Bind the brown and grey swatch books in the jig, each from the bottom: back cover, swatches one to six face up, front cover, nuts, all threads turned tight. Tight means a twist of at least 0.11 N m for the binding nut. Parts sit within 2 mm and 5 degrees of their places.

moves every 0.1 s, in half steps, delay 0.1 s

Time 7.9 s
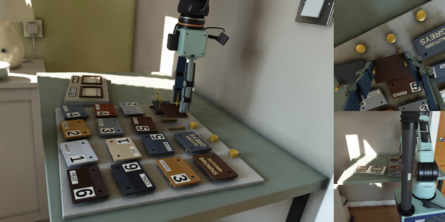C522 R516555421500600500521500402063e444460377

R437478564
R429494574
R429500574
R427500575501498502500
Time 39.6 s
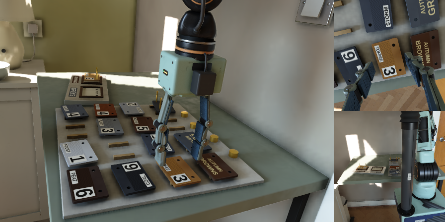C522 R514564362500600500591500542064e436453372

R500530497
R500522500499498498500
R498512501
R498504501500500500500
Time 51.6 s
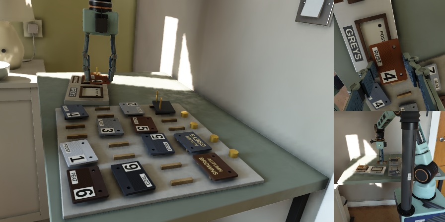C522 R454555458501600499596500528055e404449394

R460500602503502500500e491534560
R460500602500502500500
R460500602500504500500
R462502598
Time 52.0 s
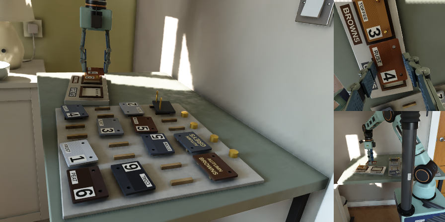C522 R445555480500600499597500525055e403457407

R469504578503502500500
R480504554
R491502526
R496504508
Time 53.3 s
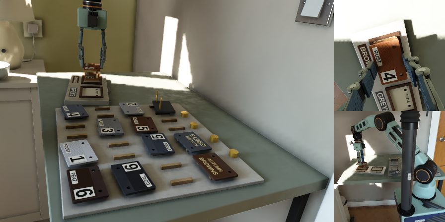C522 R438557498501600500597499524055e403467419

R500510500
R502510499
R500510500
R500512500
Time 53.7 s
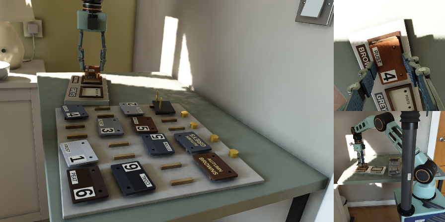C522 R439559498501600500597499524055e403468420

R500512500
R500512500
R500510500
R500512500
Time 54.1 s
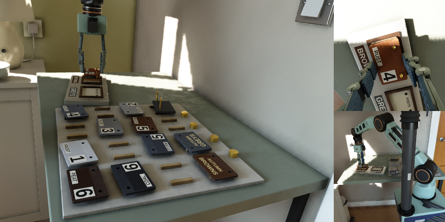C522 R439562498501600500597499524055e403468420

R500512500
R500512500
R500510500503500500500
hold
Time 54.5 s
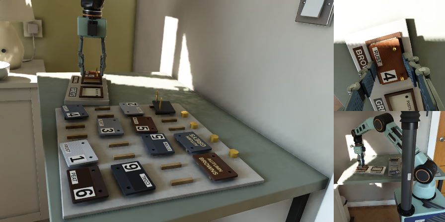C522 R439564498501600500597499524055e403469421

R500502500500500500500
hold
hold
R500502500500500500510
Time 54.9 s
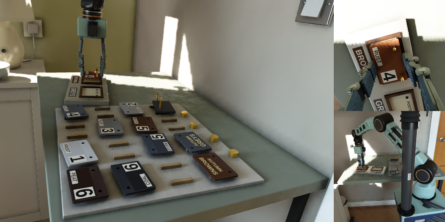C522 R439565498501600500597499524055e403469421

R500502500500500500509
hold
hold
R502492499
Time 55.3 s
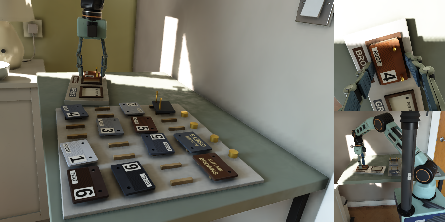C522 R438565498501600500597499524064e403469421

R503476495
R513462481
R534468447e501464465
R552482419e505456451
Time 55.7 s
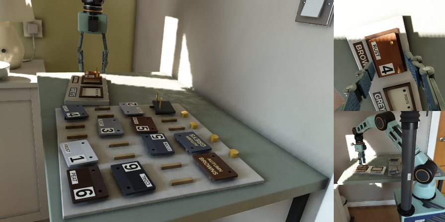C522 R441559495501600500597499524064e404466418

R559492408
R562498406
R560500407498498501500
R562500406
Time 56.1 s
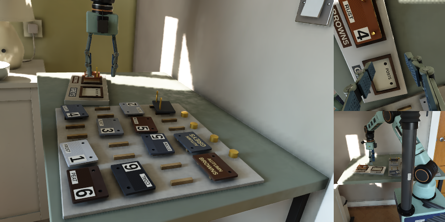C522 R455558472500600501597499524064e407455404

R560500407
R560500407
R560500407
R560500407e511486467
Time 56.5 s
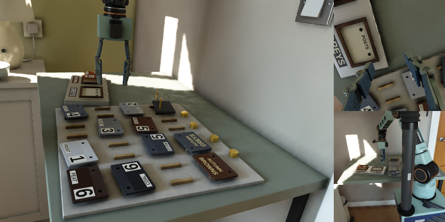C522 R467558454500600500597500525064e410451396

R562500406e511488470
R560500407e517492470
R560502407500498500500e519494473
R561504409
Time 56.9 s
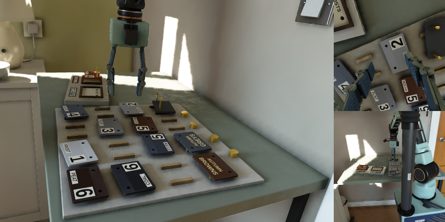C522 R480558433500600500597500525064e413449389

R560508410
R554516418
R539524441
R523524465
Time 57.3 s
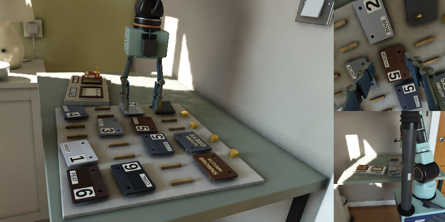C522 R492560414500600501597500525064e419449384

R511516485
hold
hold
R498510501
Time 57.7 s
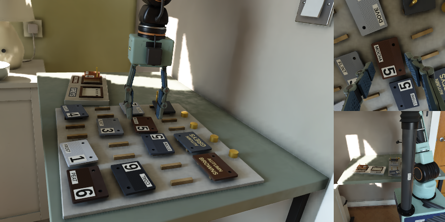C522 R494563411500600500597500526064e421450384

R500522500499500498500
R500526500
R500522500
R500512500
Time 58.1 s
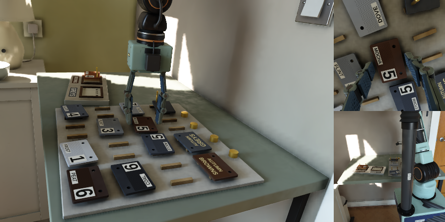C522 R494568411501600500597500526064e422450385

R500504500
hold
R500500500500500500485
hold
hold
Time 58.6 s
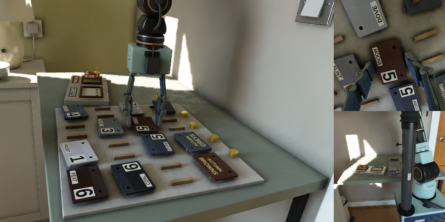C522 R494569411501600500597499526063e423451386

hold
hold
R500500500500500500493
R500496500500500500504
R498480501
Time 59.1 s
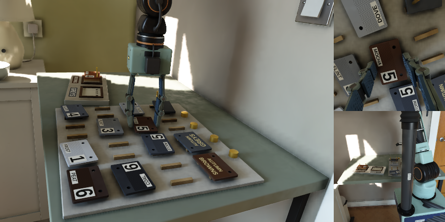C522 R494569411501600500597500526055e423451386

R495462507
R482446525
R469440547
R455456567
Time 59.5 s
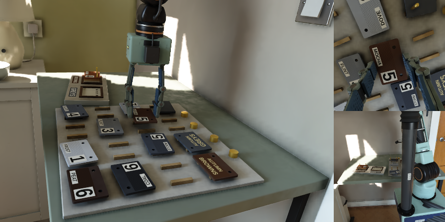C522 R491559415501600500597499526055e417448383

R448478581
R445494586
R443498588e479506531
R443500585501502502500
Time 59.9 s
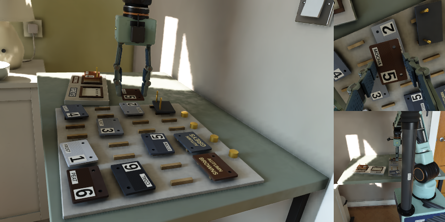C522 R482555430501600499597499526055e414448386

R445500586
R445500586
R443500585
R443500585
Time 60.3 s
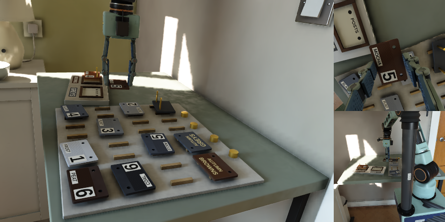C522 R469555450500600500597500525055e410450393

R446500585
R445500586
R445500586502502499500
R443500588e480528548
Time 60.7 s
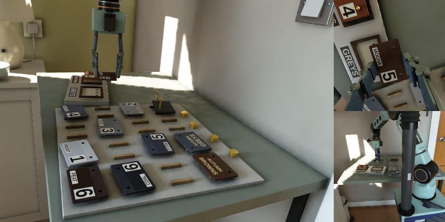C522 R456555471500600500597500525055e407455404

R443500588e480532551
R445502586e486536549
R449502580e489538546
R459502563e490532537
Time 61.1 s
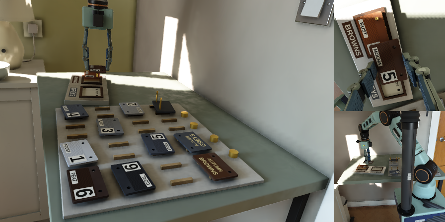C522 R445555488501600500597499524055e404461412

R471502543
R487504522
R498506507
R501506502
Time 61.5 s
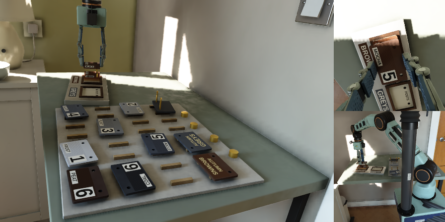C522 R438556498501600500597499524055e403467419

R500506500
hold
hold
hold
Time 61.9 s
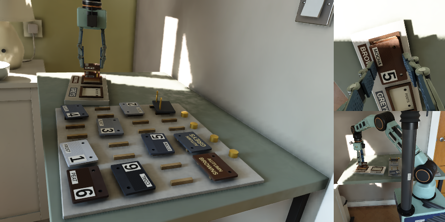C522 R438557498501600500597499524055e403467419

R502502499
R502504499499500498500
R500508500
R498510501500500497500
R500510500
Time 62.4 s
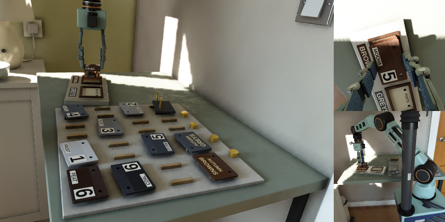C522 R438558498502600500597498524055e402467419

R502510499
R502510499
R500512500
R498512501
